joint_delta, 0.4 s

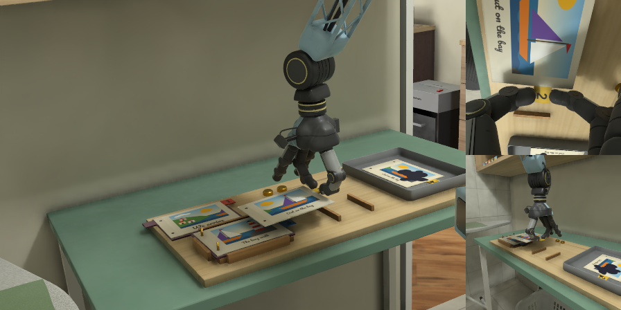R joints -45 31 -5 113 2 37 15, 510 387 76, 0 -3 -100, 91 41 -1, 19, tips 0 -23 158, 30 120 161, 0 19 160, -30 117 163. Torso joints 476. Camera -702 654 574, 95 -6 -31, -10 -99 -9

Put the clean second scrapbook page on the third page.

R423534503437496535585485t500502499i500500500m500496498r500503497
